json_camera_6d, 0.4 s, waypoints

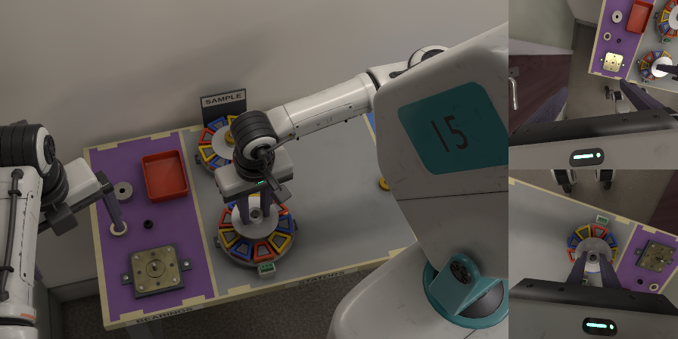R 1 84 1187, 1 53 85, -92 33 -20, 31. L -270 116 941, 1 53 85, 82 -49 30, 128. Camera 1140, -1 -53 -85
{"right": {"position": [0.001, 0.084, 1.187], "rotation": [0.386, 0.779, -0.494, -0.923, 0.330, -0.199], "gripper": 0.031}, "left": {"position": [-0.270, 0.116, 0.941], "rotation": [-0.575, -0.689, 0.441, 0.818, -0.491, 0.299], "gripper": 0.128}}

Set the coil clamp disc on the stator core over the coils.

{"right": {"position": [0.002, 0.086, 1.193], "rotation": [0.386, 0.779, -0.494, -0.923, 0.330, -0.200], "gripper": 0.023}, "left": {"position": [-0.270, 0.116, 0.941], "rotation": [-0.575, -0.689, 0.441, 0.818, -0.491, 0.299], "gripper": 0.128}}
